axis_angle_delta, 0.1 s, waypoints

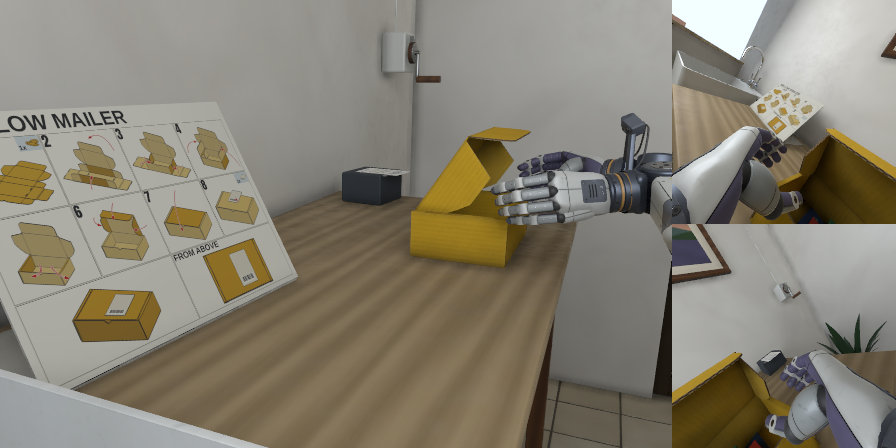R 539 -99 899, 92 25 -29, 32 -93 21, 50, tips 16 15 125, 20 81 126, 4 79 125, -12 79 122, -28 81 110. L 538 131 900, 92 -24 -29, -31 -93 -21, 55, tips 15 -14 125, 21 -87 125, 4 -80 125, -13 -79 122, -27 -80 111. Base. Camera 415 1091 1079, 40 -89 -24, -91 -41 0

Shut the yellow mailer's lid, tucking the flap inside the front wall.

right position: -1.5 -4.0 1.0; rotation: -0.25 0.80 -0.55 0.4; gripper: 7.4; thumb: 0.0 -1.2 0.0; index: 0.1 1.1 0.0; middle: 0.0 1.3 0.0; ring: 0.0 1.3 -0.1; little: 0.0 1.0 -0.1
left position: -1.6 4.8 0.5; rotation: -0.02 0.97 0.23 0.3; gripper: 7.3; thumb: 0.0 1.1 -0.1; index: 0.0 -0.5 0.0; middle: 0.0 -1.1 0.0; ring: 0.0 -1.3 -0.1; little: 0.0 -1.3 -0.3
base: 0.0 0.0 0.0
